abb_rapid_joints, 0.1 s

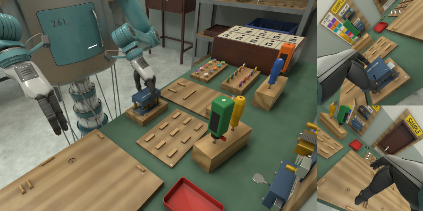R joints 29 36 -27 135 25 -104 44, 424 -209 1005, 0 0 -100, 100 0 0, 96, tips 15 -12 123, 21 106 124, 4 106 125. L joints 18 23 -48 128 -6 -98 57, 380 116 894, 0 1 -100, -99 -11 0, 35, tips 15 -12 124, 16 -80 125, 7 -44 63. Torso joints 364. Base. Camera 884 -252 1317, -60 51 -61, 67 75 -3
T_ROB_R: MoveAbsJ [28.8,35.6,-26.6,134.8,24.8,-103.6,43.5], vmax, fine, tool0;
T_ROB_R: g_MoveTo 96.0;
T_ROB_R: Set_thumb [15.0,-12.0,123.1];
T_ROB_R: Set_index [21.2,105.6,124.3];
T_ROB_R: Set_middle [4.0,106.3,125.3];
T_ROB_L: MoveAbsJ [18.4,23.4,-48.4,127.5,-5.7,-98.3,56.6], vmax, fine, tool0;
T_ROB_L: g_MoveTo 34.6;
T_ROB_L: Set_thumb [15.1,-12.4,124.4];
T_ROB_L: Set_index [15.6,-79.7,125.4];
T_ROB_L: Set_middle [6.6,-44.3,63.1];
Set_torso [363.6];
Set_base [0.0,0.0,0.0];

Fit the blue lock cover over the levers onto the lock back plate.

T_ROB_L: MoveAbsJ [17.8,23.2,-48.8,126.4,-6.6,-97.6,57.1], vmax, fine, tool0;
T_ROB_L: g_MoveTo 19.6;
T_ROB_L: Set_thumb [16.2,-30.5,121.4];
T_ROB_L: Set_index [17.1,-62.3,122.6];
T_ROB_L: Set_middle [6.6,-43.9,63.7];
Set_base [0.1,0.1,0.0];
